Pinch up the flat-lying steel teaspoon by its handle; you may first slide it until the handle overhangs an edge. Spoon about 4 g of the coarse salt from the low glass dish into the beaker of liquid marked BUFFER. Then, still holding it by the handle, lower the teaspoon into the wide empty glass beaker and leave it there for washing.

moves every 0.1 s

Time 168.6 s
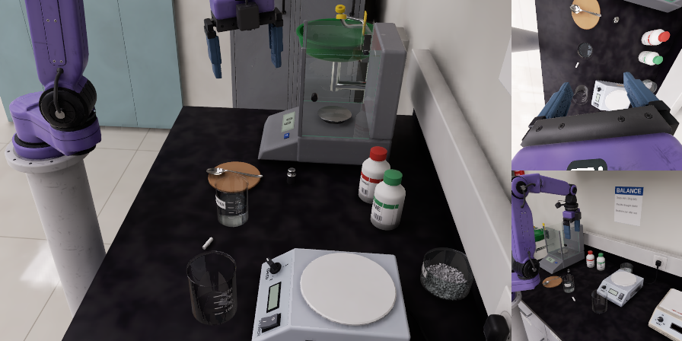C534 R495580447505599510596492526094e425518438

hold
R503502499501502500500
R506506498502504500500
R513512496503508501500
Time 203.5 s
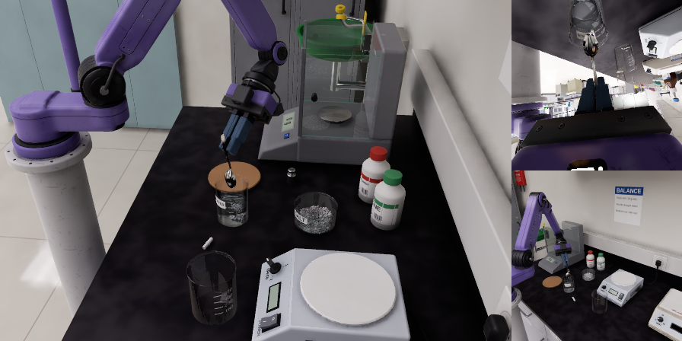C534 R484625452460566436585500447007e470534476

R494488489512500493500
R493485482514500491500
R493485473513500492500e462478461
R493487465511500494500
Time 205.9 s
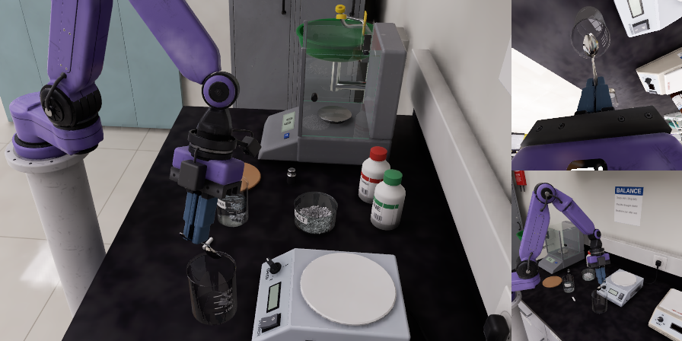C534 R476624386480592467585500448007e444523426

R504523506495500503500
R504526507495500503500
R504526507496500503500
R503526505
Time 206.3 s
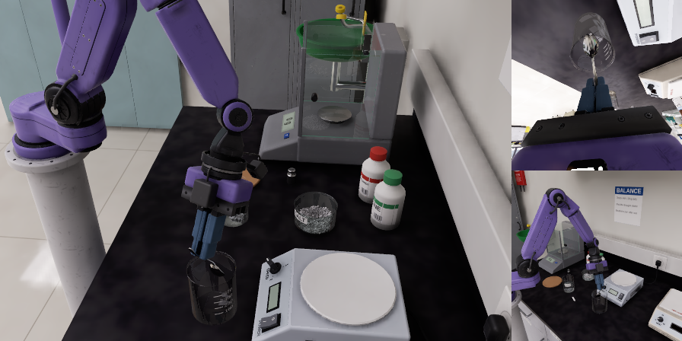C534 R478636389476589461585500448007e456528425

R502527503499500500500
R501524502
R501519502
R501514501
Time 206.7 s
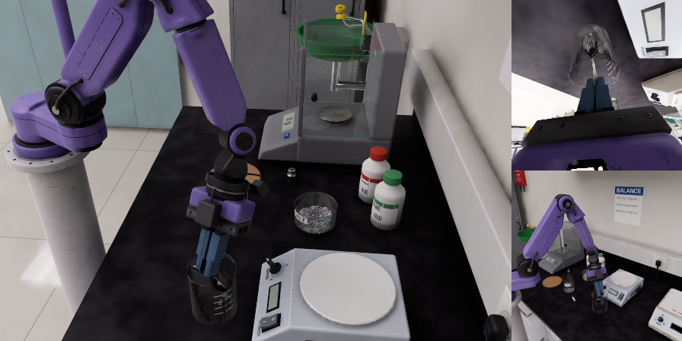C534 R479645389476589461585500448007e464534423

R500510500
R500507500
R500504500
R500502500
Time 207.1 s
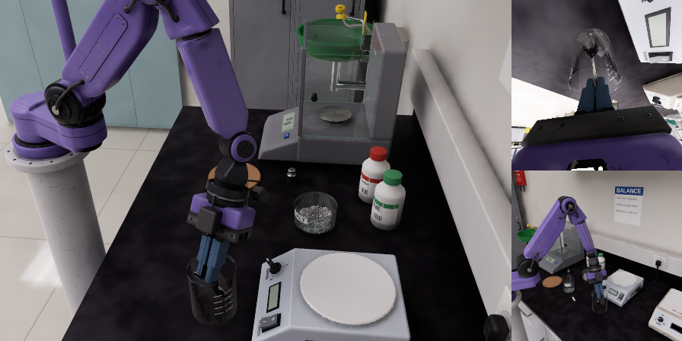C534 R479648389476589461585500448007e466536422

hold
hold
R500500500500500500511
hold
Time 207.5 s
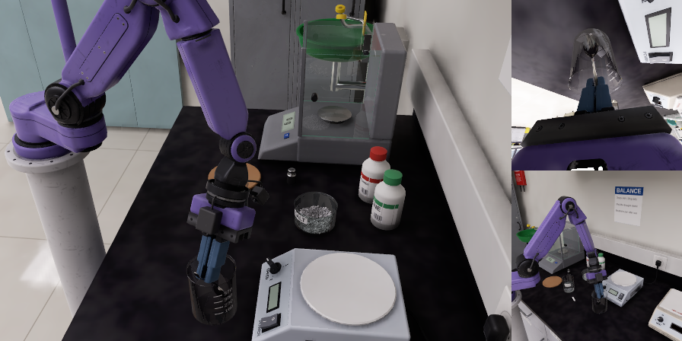C534 R479648389476589461585500448007e466536422

hold
hold
hold
hold
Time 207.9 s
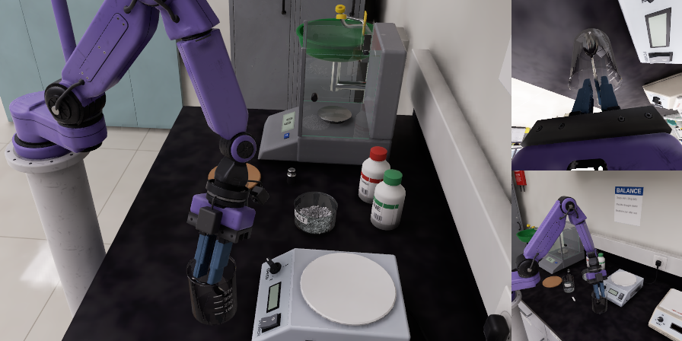C534 R479648389476589461585500448018e466536422

hold
hold
R500497501
R501493502
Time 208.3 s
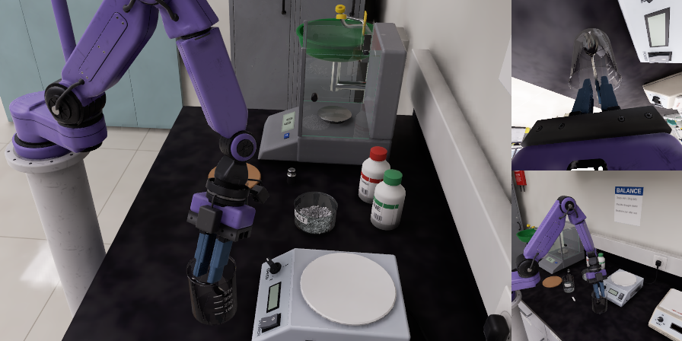C534 R479648390476589461585500448018e466536422

R503487504501500500500
R505482507502500499522
R509481514506500496500
R512483521510501494500
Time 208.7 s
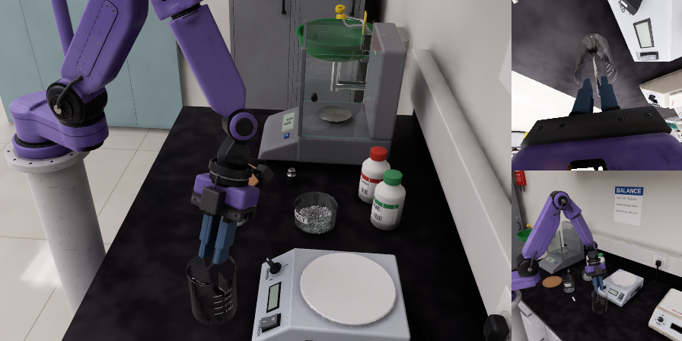C534 R482640395480592467585500448018e461531426

R518490530515502491500
R524497538519502488492
R529503544520502486500
R531508548521503486500
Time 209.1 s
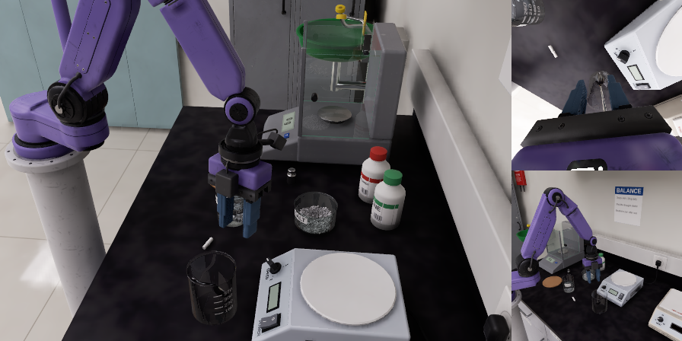C534 R493639412497600495583500445040e456528429

R528510544520503487500
R525510539517503488505
R523509536516502489500
R522509534515502489500e507511493
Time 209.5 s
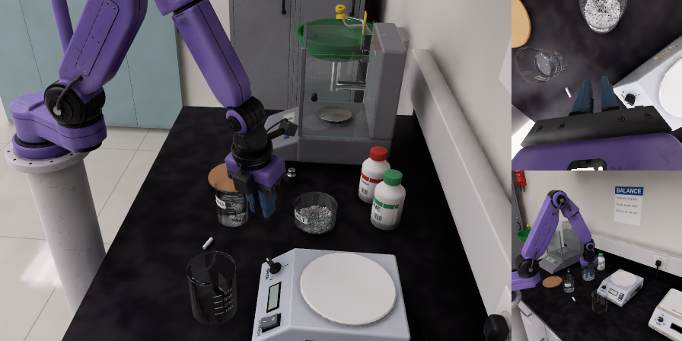C534 R504643430515597521581500442018e460530428

R521509531514502489500e507513493
R520510531514502490500e509515496
R520510531513502490500
R520510531513502490500
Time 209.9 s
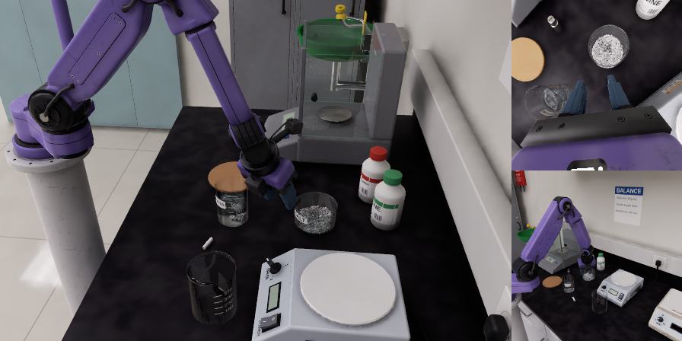C534 R512647444530587538579500439040e464536426

R519510530513503490500
R519510530513503490500
R517509526512502491500
R512507517508501493500
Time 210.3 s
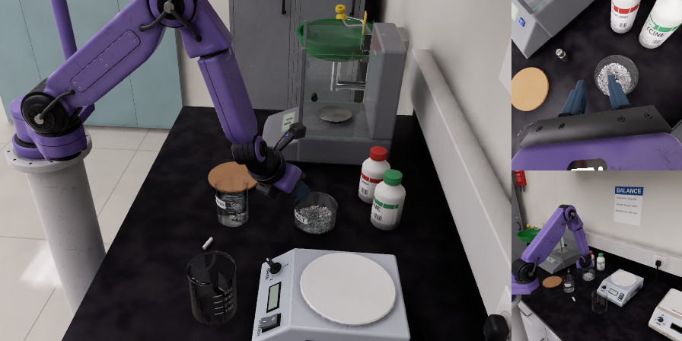C534 R520651456542574552577500437040e471545428

R507504509504501496500
hold
R500501501
hold
